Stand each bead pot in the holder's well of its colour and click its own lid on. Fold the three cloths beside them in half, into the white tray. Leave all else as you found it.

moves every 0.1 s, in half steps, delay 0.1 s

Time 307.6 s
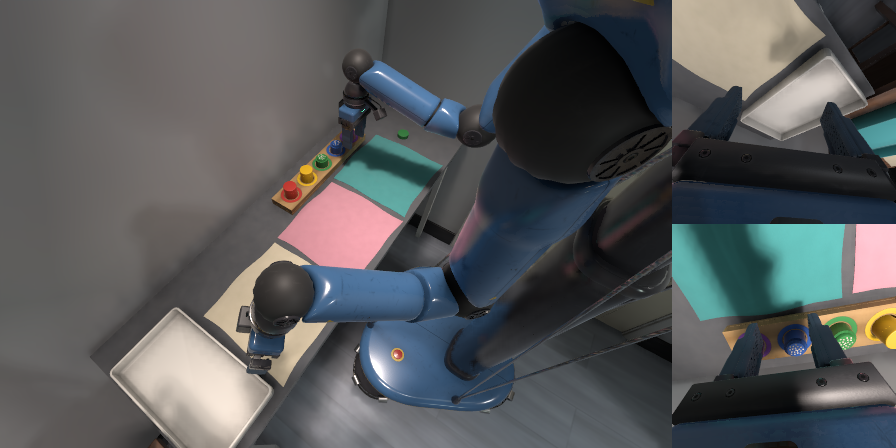C555 R513665442499600500442500419055e582623404 L462649291468595501498500400094e552627305

R579500551
R577500552
R577500552501500499497
R577502552
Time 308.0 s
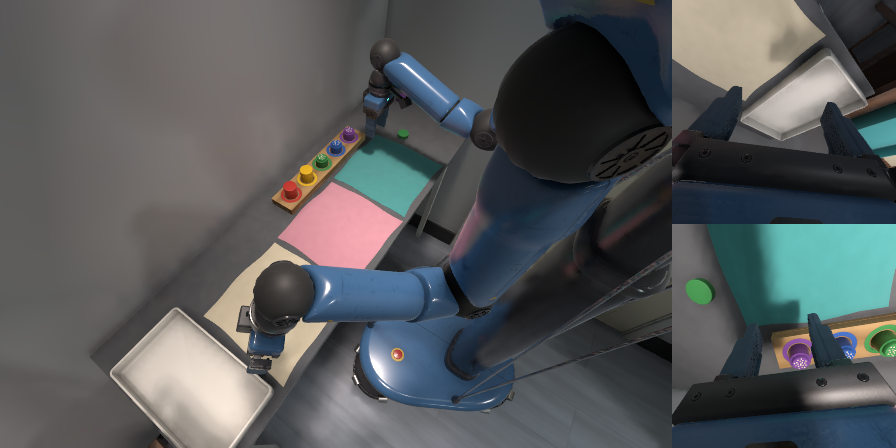C555 R531665453499600500442499419055e591625404 L462649291468595501498500400094e552627305

R575500552
R573502548
R567504545
R550518534
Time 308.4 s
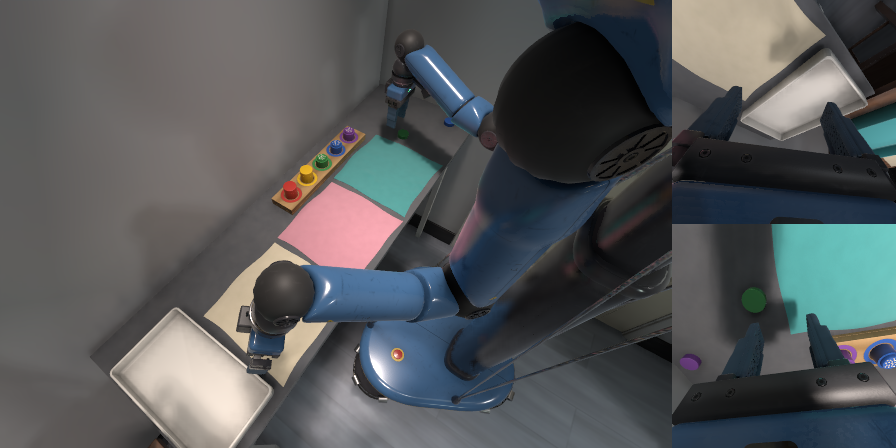C555 R548665464500600500442500418052e596626404 L462649291468595501498500400094e552627305

R532532522
R516542510
R506544503
R500534500
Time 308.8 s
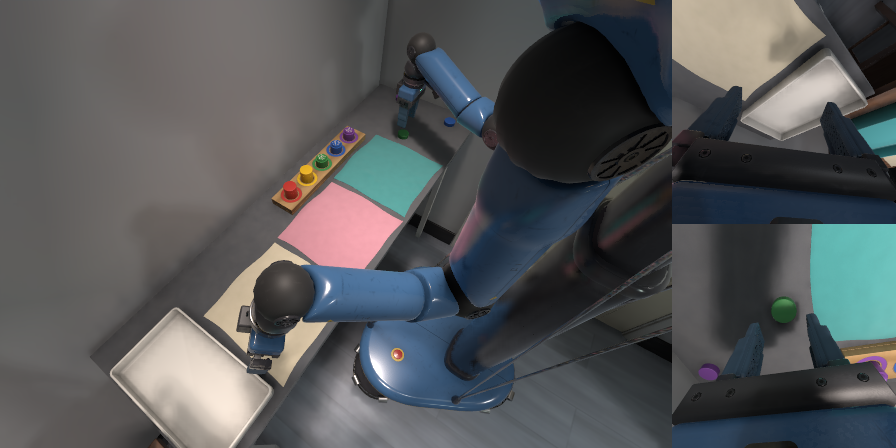C555 R556671470500600500442500419052e598626404 L462649291468595501498500400094e552627305

R500522500
hold
R500502500
hold
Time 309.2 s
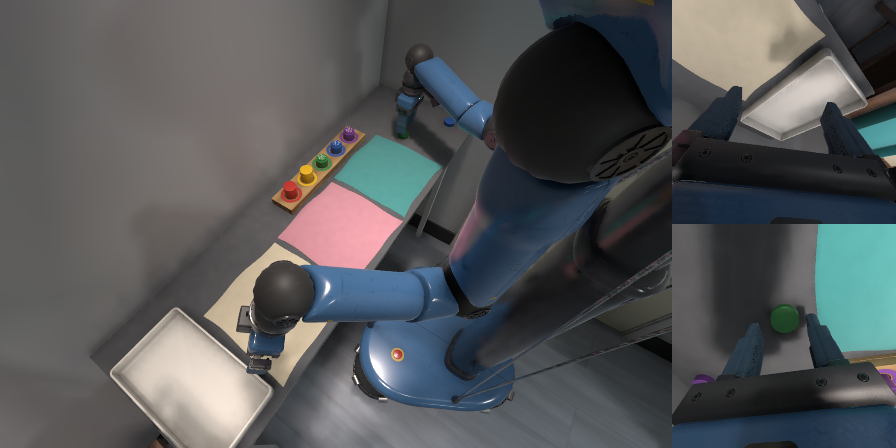C555 R556677470500600500442500419052e599627403 L462649291468595500498500400094e552627305

hold
hold
hold
R499498499
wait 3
R501504501
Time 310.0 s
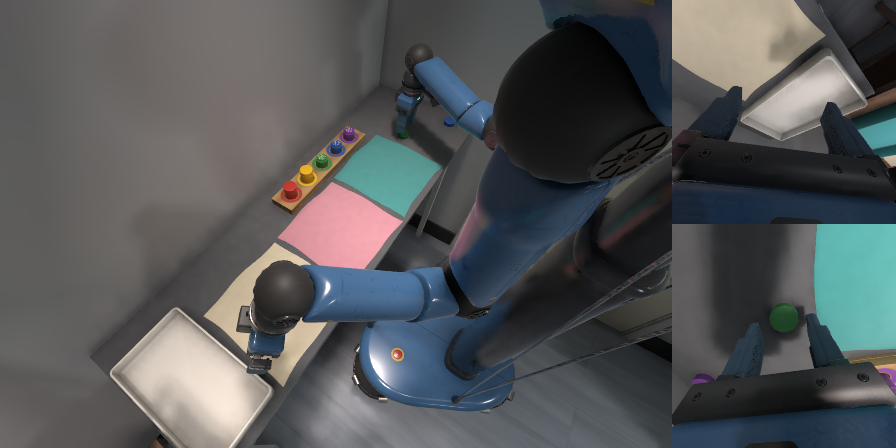C555 R555677470500600500442500419052e599627403 L462649291468595501498500400094e552627305

R501510501
R500518500
R500522500
R500524500
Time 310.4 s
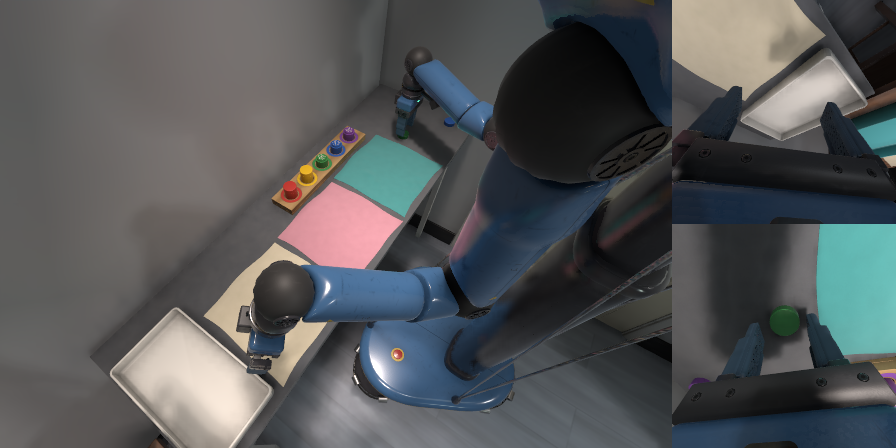C555 R556680470500600500442500419052e599627403 L462649291468595501498500400094e552627305

R501522499
R501518499
R500512500
R500506500
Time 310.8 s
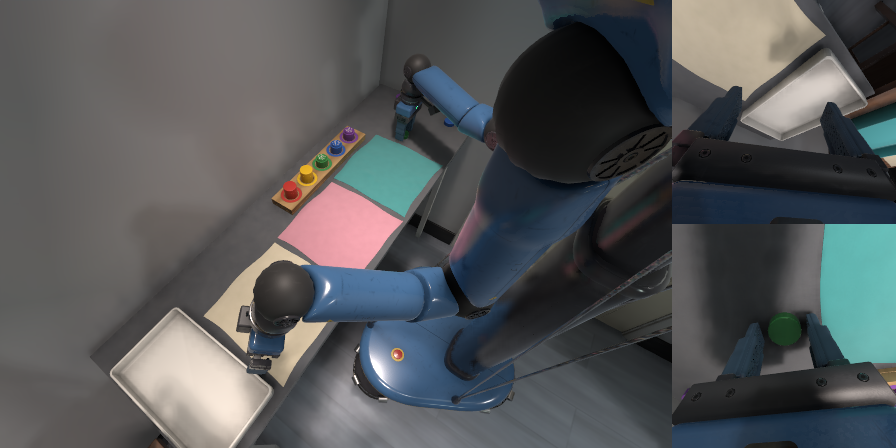C555 R556684470500600500442500419052e599627402 L462649291468595501498500400094e552627305

R500502500
hold
R500500500500500500478
hold
hold
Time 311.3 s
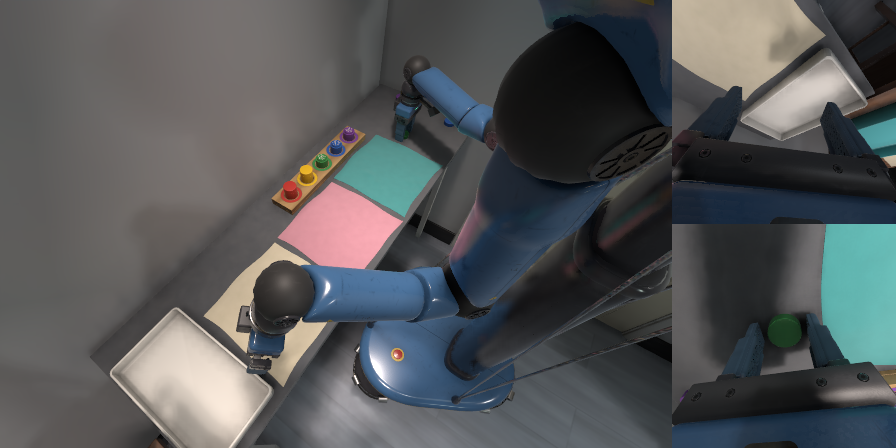C555 R556685470500600500442500419052e599627402 L462649291468595501498500400094e552627305

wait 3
R500498500500500500492
hold
hold
R500500500
hold
R500496500
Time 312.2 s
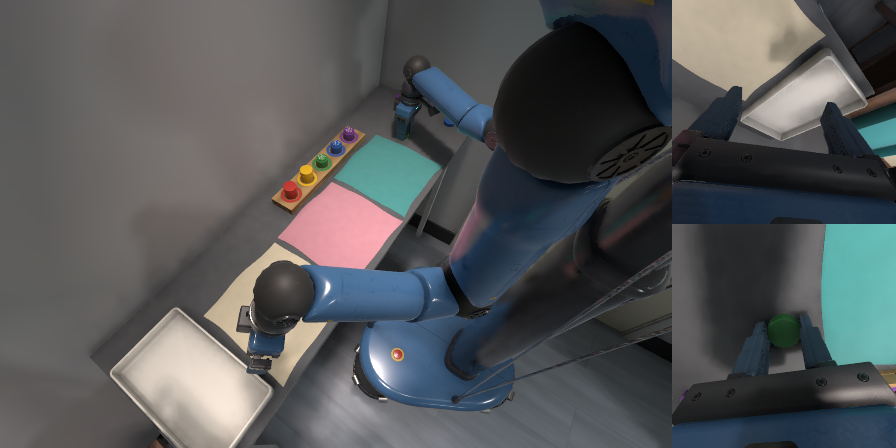C555 R556685470500600500442500419037e599627402 L462649291468595501498500400094e552627305

R500488500
R500472500
R500454500
R499442499
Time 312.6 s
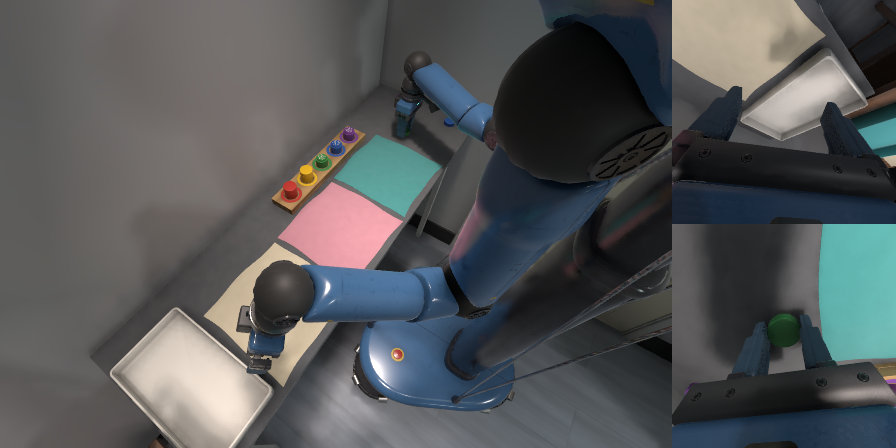C555 R556681470500600500442500419037e599627403 L462649291468595500498500400094e552627305

R493436496
R477442486
R456458474
R436476463
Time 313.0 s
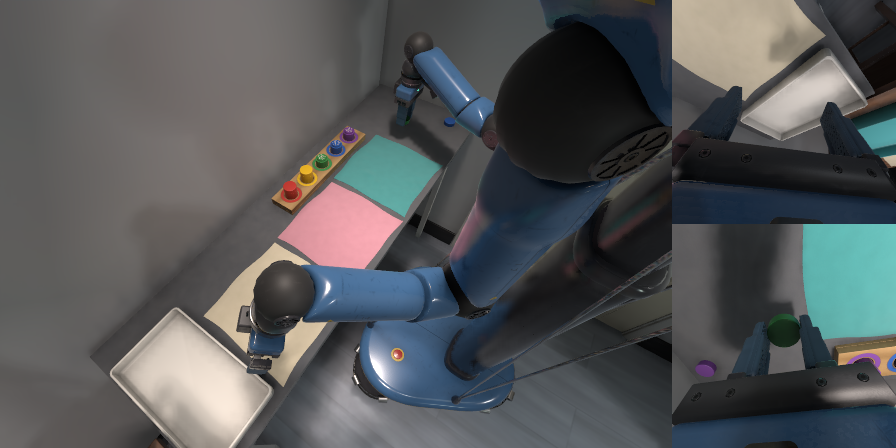C555 R552668468500600501442501419037e597626404 L462649291468595500498500400094e552627305

R420490456
R414498454
R416500452
R416500452
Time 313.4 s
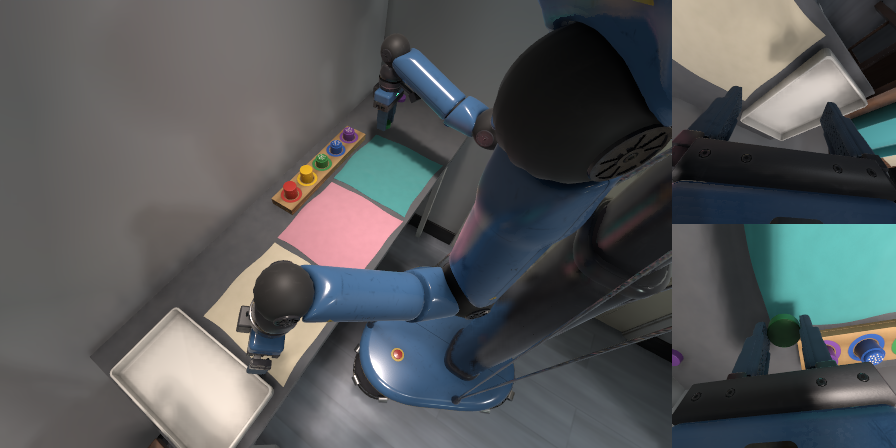C555 R534666458501600501442501419037e592626405 L462649291468595500498500400094e552627305

R416500452
R416498452
R416498452
R414500454
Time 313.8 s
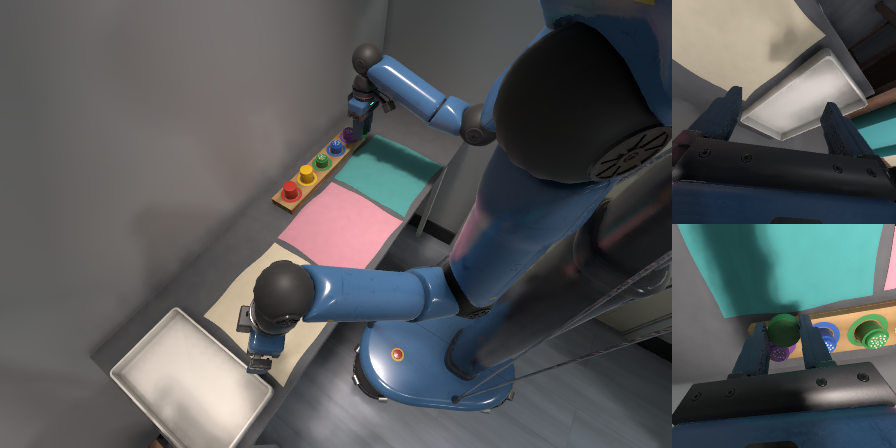C555 R516666447501600501442501419037e583624406 L462649291468595500498500400094e552627305

R414500454
R417500453
R421498455
R434502462
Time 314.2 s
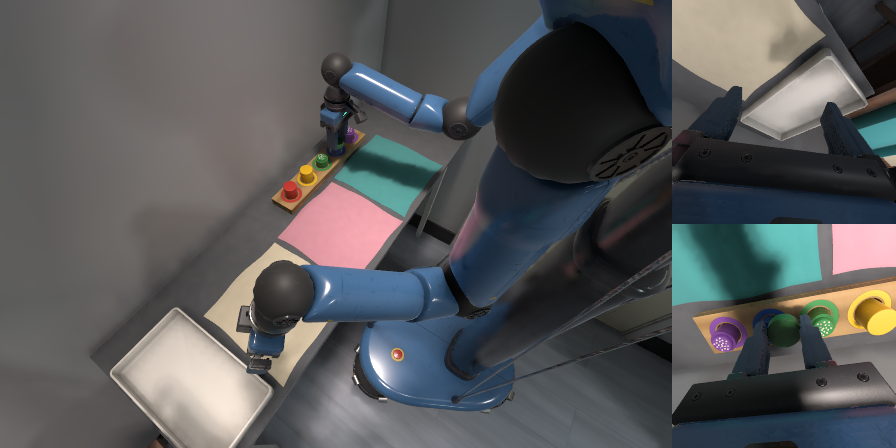C555 R497666437501600500442501419037e571619406 L462649291468595500498500400094e552627305

R450510471
R470516482
R487518493
R497514500
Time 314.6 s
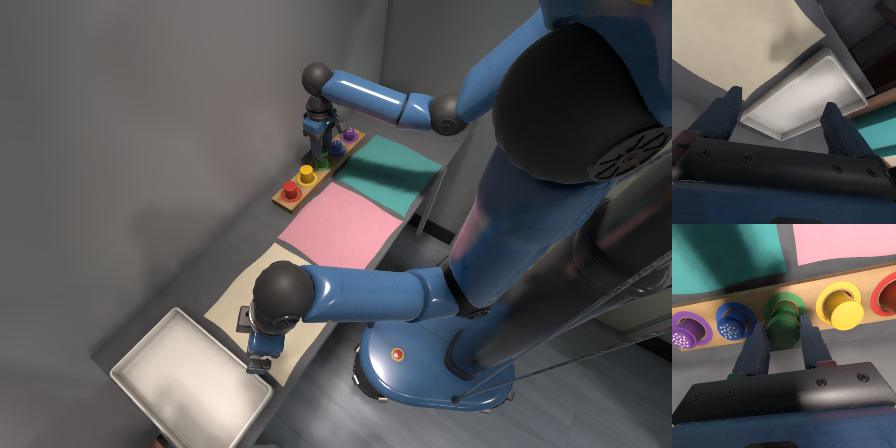C555 R487668431501600500442501419037e563615406 L462649291468595501498500400094e552627305

R500506500
hold
hold
R500504500
R501508499
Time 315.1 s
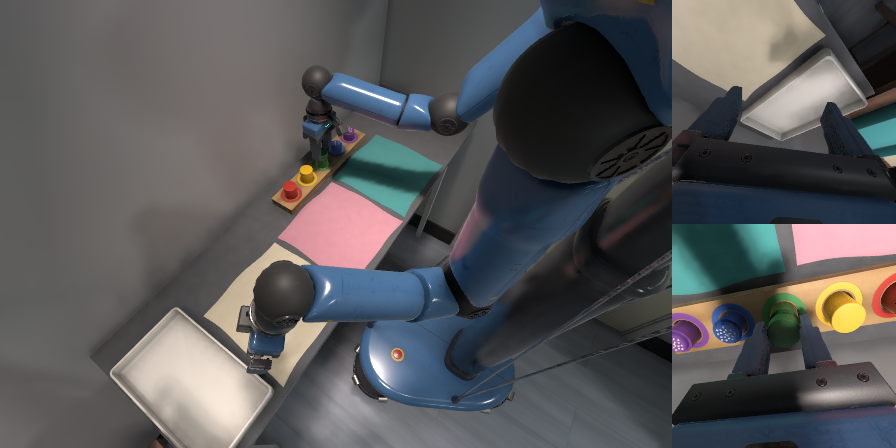C555 R487670431500600500442500419037e563615406 L462649291468595501498500400094e552627305

R501508499
R500508500
R500508500
R500508500
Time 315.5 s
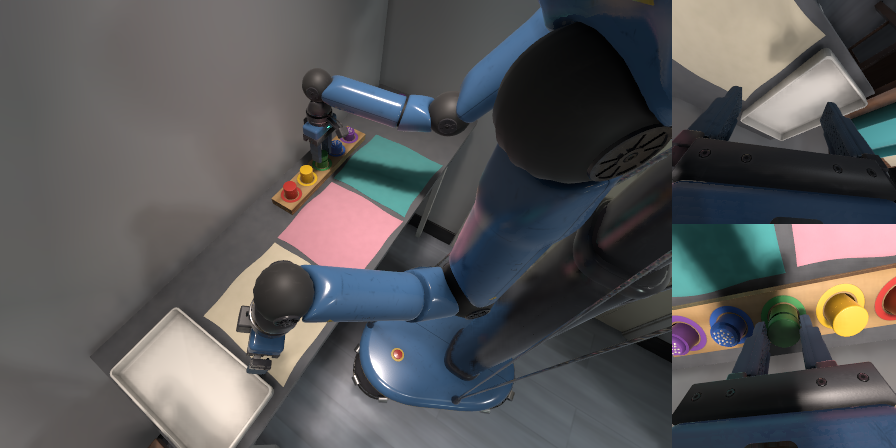C555 R487672431500600500442500419037e563615406 L462649291468595500498500400094e552627305

hold
R501500501500500500510
hold
R500500500
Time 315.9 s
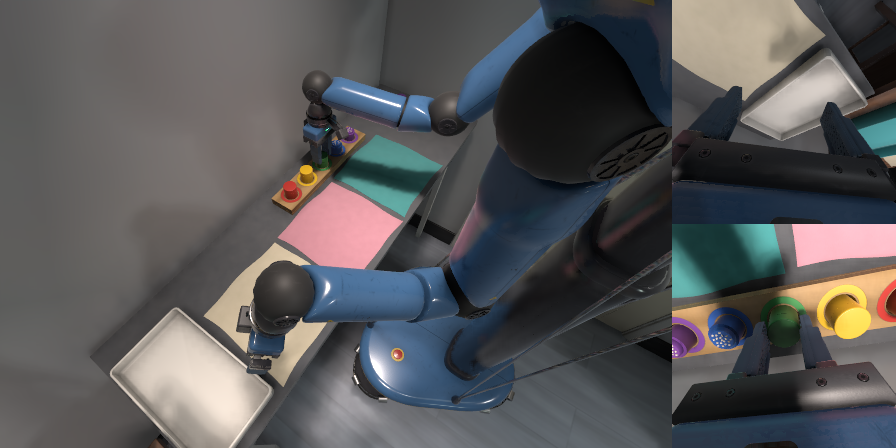C555 R487673431500600500442500419037e563615406 L462649291468595501498500400094e552627305

hold
hold
hold
R500492500
R500486500
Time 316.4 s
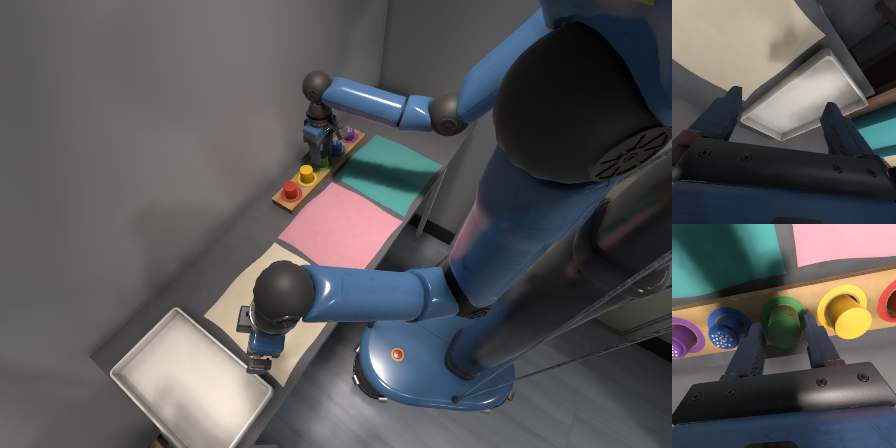C555 R487673431500600500442500419047e563615406 L462649291468595501498500400094e552627305

R500484500
R500484500
R500490500
hold
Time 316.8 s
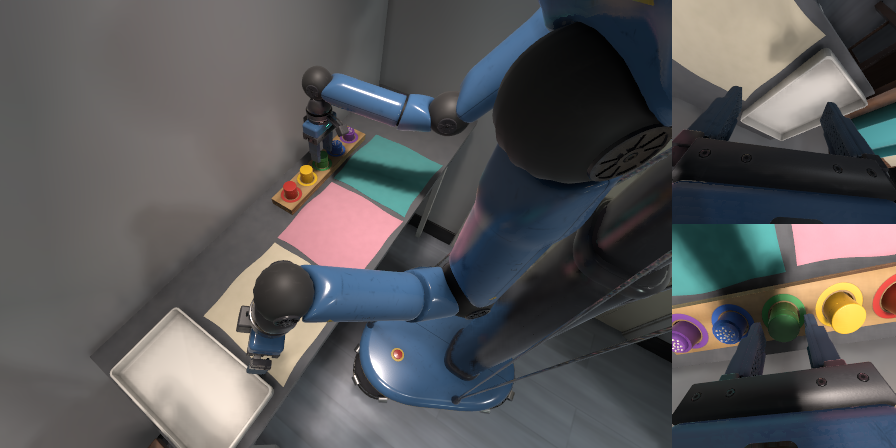C555 R487670431500600500442500419047e563615406 L462649291468595501498500400094e552627305

hold
R500500500500500500466
hold
hold
hold
